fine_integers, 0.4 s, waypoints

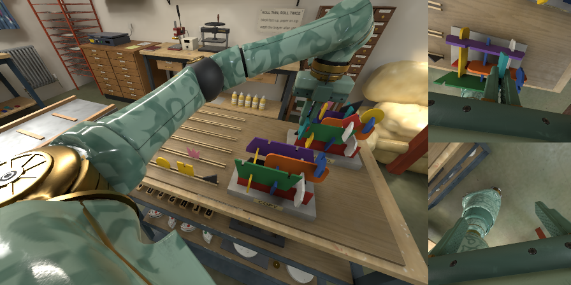R 354 -290 293, 0 0 -100, 0 -100 0, 110. L 562 160 269, 0 0 -100, 43 -90 0, 6. Base. Head 46 41. Camera 119 60 521, 52 54 -66, 72 -69 0
35401,-28999,29256,31407,6,-8,11000,56186,15999,26939,-30624,-6934,-15,565,0,0,0,8028,7146

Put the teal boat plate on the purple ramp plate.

35386,-28964,29268,31417,2,-4,11000,56789,15139,23717,-30699,-6913,-73,0,6,4,3,8026,7145
